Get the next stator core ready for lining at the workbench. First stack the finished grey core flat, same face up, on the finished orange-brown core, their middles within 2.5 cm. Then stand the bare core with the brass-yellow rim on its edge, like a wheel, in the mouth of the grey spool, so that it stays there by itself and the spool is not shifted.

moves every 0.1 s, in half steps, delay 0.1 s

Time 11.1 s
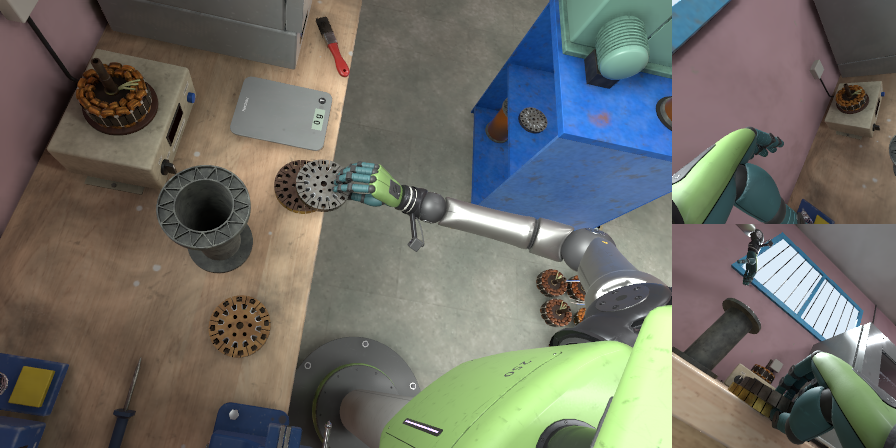C568 R528701347407534515466406505013t516532623i521559625m504560625r487558622l472558609e653679309 L421589275500600500570500429096t515512623i521394624m504394625r487393622l472396602e452565177

Rt505538480i499477490m501487495r501493497l500498500
Rm501487494
R500502500
hold
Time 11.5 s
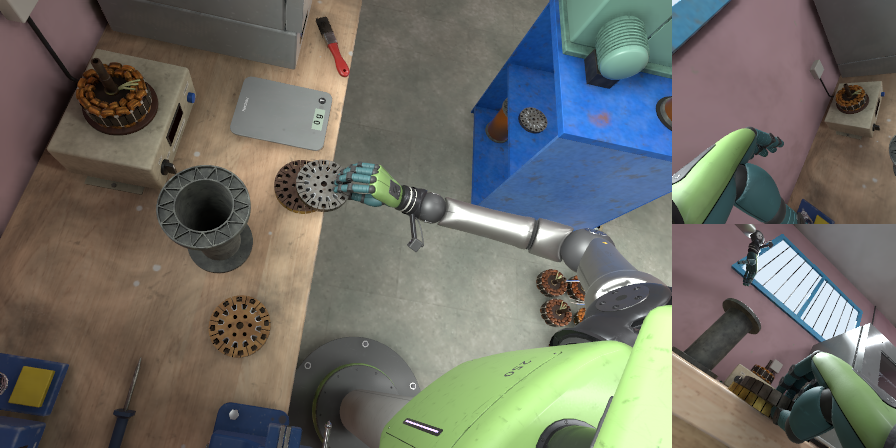C568 R528701347407533515467406504011t516533623i520559625m504559625r488558622l472557609e653679309 L421589275500600500570500429096t515512623i521394624m504394625r487393622l472396602e452565177

hold
R498496501497500492500
R497490502496500488500
R494478502495500484500
